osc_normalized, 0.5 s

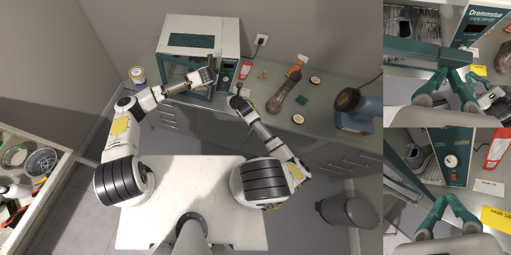R 562 -205 149, 84 23 -49, 29 -96 5, 0. L 584 -106 250, 62 -26 -74, -39 -92 0, 0. Camera 2 -12 890, 43 1 -90, 1 -100 -1

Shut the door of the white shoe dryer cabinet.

[0.324, 0.058, -0.289, 0.046, 0.153, -0.167, 0.99, 0.414, -0.095, -0.002, -0.012, 0.004, 0.086, 1.00]
